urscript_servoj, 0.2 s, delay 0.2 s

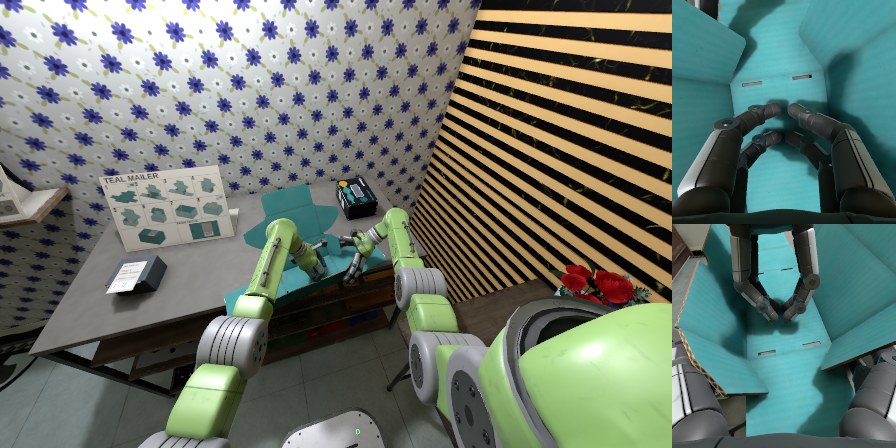R joints 19 27 35 21 95 -128 30, 586 -173 838, -2 80 -60, 100 0 -4, 126, tips 18 -88 136, 18 89 136, -18 83 140, -18 -83 140. L joints -21 20 50 22 53 -100 51, 581 -98 825, 1 -41 -91, -100 0 -1, 6, tips 18 11 146, 18 -11 147, -18 -11 146, -18 10 146. Torso joints 674. Base. Camera 110 -23 1524, 69 -20 -70, -28 -96 0
servoj([0.3321, 0.4673, 0.6127, 0.3704, 1.6638, -2.2255, 0.5265]) # right
rq_move(0) # right
set_thumb([0.018, -0.088, 0.136]) # right
set_index([0.018, 0.089, 0.136]) # right
set_middle([-0.018, 0.083, 0.140]) # right
set_ring([-0.018, -0.083, 0.140]) # right
servoj([-0.3681, 0.3442, 0.8793, 0.3890, 0.9318, -1.7442, 0.8854]) # left
rq_move(242) # left
set_thumb([0.018, 0.011, 0.146]) # left
set_index([0.018, -0.011, 0.147]) # left
set_middle([-0.018, -0.011, 0.146]) # left
set_ring([-0.018, 0.010, 0.146]) # left
set_torso([0.674])
set_base([0.000, 0.000, 0.0000])

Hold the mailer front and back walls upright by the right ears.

servoj([0.3229, 0.4581, 0.6230, 0.3845, 1.6452, -2.2467, 0.5031]) # right
set_thumb([0.018, -0.087, 0.137]) # right
set_index([0.018, 0.084, 0.139]) # right
set_middle([-0.018, 0.081, 0.141]) # right
set_ring([-0.018, -0.081, 0.141]) # right
servoj([-0.3668, 0.3487, 0.8517, 0.3825, 0.9383, -1.7257, 0.8664]) # left
set_thumb([0.018, 0.011, 0.147]) # left
set_middle([-0.018, -0.018, 0.150]) # left
set_ring([-0.018, 0.020, 0.150]) # left
set_base([0.000, 0.000, -0.0002])
